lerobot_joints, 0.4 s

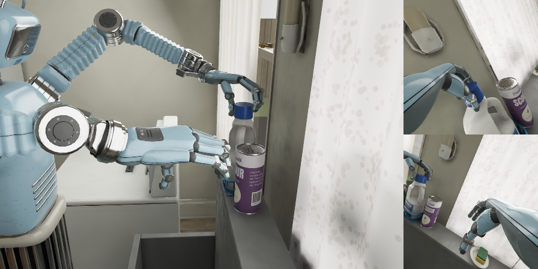R joints 68 115 -61 122 -77 23 -153, 484 -280 244, 18 31 -93, 95 18 24, 86, tips 17 38 127, 25 141 127, 6 141 128, -11 141 122, -28 144 106. L joints 130 59 -144 86 -130 -19 -87, 651 113 255, 15 -33 -93, -82 48 -30, 58, tips 16 -55 128, 25 -129 127, 6 -130 127, -12 -122 122, -28 -125 106. Torso joints 674. Camera 468 -804 518, 6 93 -35, 100 -7 1
{"right_j1.pos": 68.3, "right_j2.pos": 114.7, "right_j3.pos": -61.2, "right_j4.pos": 122.4, "right_j5.pos": -77.1, "right_j6.pos": 23.5, "right_j7.pos": -153.1, "right_grip.pos": 80, "right_thumb_x.pos": 16.7, "right_thumb_y.pos": 38.0, "right_thumb_z.pos": 127.3, "right_index_x.pos": 24.6, "right_index_y.pos": 140.5, "right_index_z.pos": 127.2, "right_middle_x.pos": 6.5, "right_middle_y.pos": 140.6, "right_middle_z.pos": 127.6, "right_ring_x.pos": -11.1, "right_ring_y.pos": 140.7, "right_ring_z.pos": 122.2, "right_little_x.pos": -28.0, "right_little_y.pos": 144.1, "right_little_z.pos": 106.3, "left_j1.pos": 130.2, "left_j2.pos": 59.2, "left_j3.pos": -143.6, "left_j4.pos": 85.9, "left_j5.pos": -129.5, "left_j6.pos": -19.4, "left_j7.pos": -87.4, "left_grip.pos": 54, "left_thumb_x.pos": 16.0, "left_thumb_y.pos": -55.0, "left_thumb_z.pos": 128.4, "left_index_x.pos": 25.0, "left_index_y.pos": -129.1, "left_index_z.pos": 127.4, "left_middle_x.pos": 6.5, "left_middle_y.pos": -129.5, "left_middle_z.pos": 127.4, "left_ring_x.pos": -11.8, "left_ring_y.pos": -121.5, "left_ring_z.pos": 122.3, "left_little_x.pos": -27.9, "left_little_y.pos": -124.7, "left_little_z.pos": 106.4, "t1.pos": 674.4}

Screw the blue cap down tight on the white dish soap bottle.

{"right_j1.pos": 68.3, "right_j2.pos": 114.7, "right_j3.pos": -61.2, "right_j4.pos": 122.4, "right_j5.pos": -77.2, "right_j6.pos": 23.5, "right_j7.pos": -153.0, "right_grip.pos": 80, "right_thumb_x.pos": 16.6, "right_thumb_y.pos": 38.1, "right_thumb_z.pos": 127.3, "right_index_x.pos": 24.6, "right_index_y.pos": 140.6, "right_index_z.pos": 127.1, "right_middle_x.pos": 6.5, "right_middle_y.pos": 140.5, "right_middle_z.pos": 127.6, "right_ring_x.pos": -11.1, "right_ring_y.pos": 140.6, "right_ring_z.pos": 122.2, "right_little_x.pos": -28.0, "right_little_y.pos": 144.1, "right_little_z.pos": 106.4, "left_j1.pos": 130.3, "left_j2.pos": 59.0, "left_j3.pos": -143.9, "left_j4.pos": 85.8, "left_j5.pos": -129.6, "left_j6.pos": -19.6, "left_j7.pos": -87.1, "left_grip.pos": 70, "left_thumb_x.pos": 15.9, "left_thumb_y.pos": -43.3, "left_thumb_z.pos": 127.9, "left_index_x.pos": 25.0, "left_index_y.pos": -134.6, "left_index_z.pos": 127.4, "left_middle_x.pos": 6.5, "left_middle_y.pos": -135.0, "left_middle_z.pos": 127.5, "left_ring_x.pos": -11.8, "left_ring_y.pos": -134.1, "left_ring_z.pos": 122.3, "left_little_x.pos": -28.0, "left_little_y.pos": -135.9, "left_little_z.pos": 106.5, "t1.pos": 674.4}
